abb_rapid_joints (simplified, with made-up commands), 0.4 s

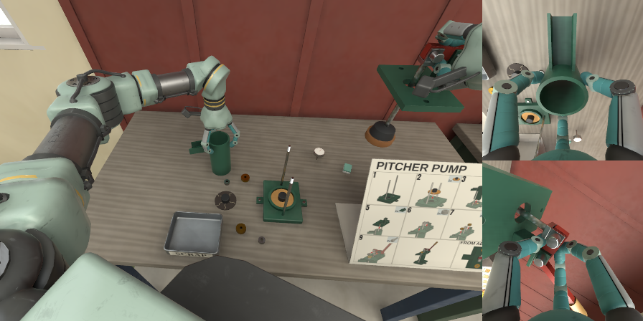R joints 77 33 -48 124 63 -100 82, 608 -93 516, 92 32 -24, 22 8 97, 13, tips 0 -33 148, 3 -2 143, -7 -2 143. L joints 78 46 -87 76 -127 99 51, 573 349 130, 0 0 -100, 63 78 0, 64, tips 0 39 146, 35 -20 146, -36 -20 146. Torso joints 459. Base. Head 26 48. Camera 102 35 672, 60 29 -75, 44 -90 0
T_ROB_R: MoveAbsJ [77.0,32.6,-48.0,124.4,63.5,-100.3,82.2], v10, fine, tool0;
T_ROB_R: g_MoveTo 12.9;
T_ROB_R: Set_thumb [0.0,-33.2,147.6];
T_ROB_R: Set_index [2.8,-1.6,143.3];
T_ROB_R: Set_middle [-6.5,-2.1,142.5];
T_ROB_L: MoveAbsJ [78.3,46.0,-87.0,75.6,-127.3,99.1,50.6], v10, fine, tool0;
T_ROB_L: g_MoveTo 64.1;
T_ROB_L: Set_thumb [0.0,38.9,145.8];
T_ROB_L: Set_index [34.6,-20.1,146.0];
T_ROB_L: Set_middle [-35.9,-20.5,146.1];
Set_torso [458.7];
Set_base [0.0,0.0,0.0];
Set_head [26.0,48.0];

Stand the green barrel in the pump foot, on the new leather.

T_ROB_R: MoveAbsJ [77.6,32.8,-47.8,125.0,64.2,-101.1,82.8], v30, fine, tool0;
T_ROB_R: g_MoveTo 26.0;
T_ROB_R: Set_thumb [0.0,5.2,128.5];
T_ROB_R: Set_index [-27.2,-15.4,113.0];
T_ROB_R: Set_middle [23.5,-13.2,116.5];
T_ROB_L: MoveAbsJ [81.5,47.3,-86.9,83.1,-127.8,103.4,54.6], v80, fine, tool0;
T_ROB_L: g_MoveTo 49.7;
T_ROB_L: Set_thumb [0.0,8.9,133.7];
T_ROB_L: Set_index [-2.9,1.4,126.6];
T_ROB_L: Set_middle [3.2,1.8,125.9];
Set_base [0.1,0.0,0.0];
